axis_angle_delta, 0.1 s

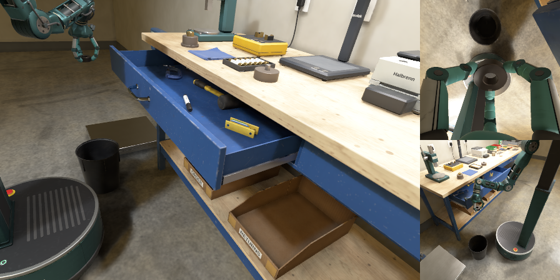R 344 332 809, 0 0 -100, 30 -95 0, 49, tips 0 -32 151, 29 17 152, -28 16 152. Camera 194 -991 1138, 48 71 -51, 85 -52 9

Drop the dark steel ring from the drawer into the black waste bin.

position: 0.0 0.0 -1.5; gripper: 3.4; thumb: 0.0 2.8 -1.2; index: -3.7 -1.9 -2.2; middle: 3.7 -1.9 -2.2
